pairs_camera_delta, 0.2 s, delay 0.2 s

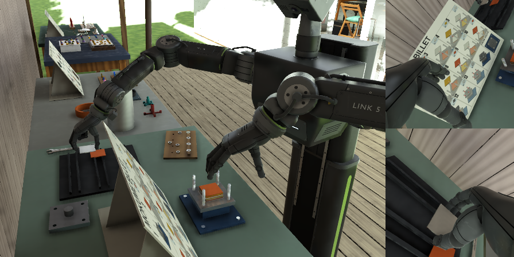R -354 64 1163, -1 91 42, -95 13 -30, 47, tips 13 8 105, 20 68 105, 5 68 106, -8 34 51, -18 33 46. L 88 87 702, 0 91 42, 99 6 -11, 81, tips 13 10 103, 18 -89 104, 3 -90 105, -11 -90 102, -24 -88 86. Base. Camera 619, 0 -91 -42

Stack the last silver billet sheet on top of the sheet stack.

R: position x=+102 y=-14 z=-51 rotation rx=-0.1 ry=+0.1 rz=-0.4 grip=-15 thumb thumb_x=+0 thumb_y=+3 thumb_z=+0 index index_x=+0 index_y=-1 index_z=+1 middle middle_x=+0 middle_y=-2 middle_z=+0 ring ring_x=+0 ring_y=+0 ring_z=+0 little little_x=+0 little_y=+0 little_z=+0 | L: position x=+0 y=+0 z=+0 | base forward=+0 left=+0 turn_left=+0.0
